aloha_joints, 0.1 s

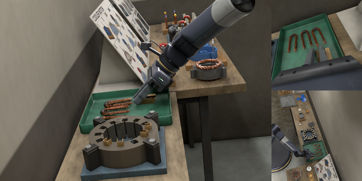R joints 19 58 65 -120 -40 -94, 726 -94 24, 61 38 -69, 54 -84 1, 19. Torso joints 469. Camera 134 687 446, 56 -74 -37, -82 -56 -14
[0.327, 1.018, 1.141, -2.088, -0.700, -1.641, 0.17, 0.469]

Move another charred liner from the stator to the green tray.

[0.320, 0.957, 1.173, -2.112, -0.719, -1.612, 0.21, 0.469]
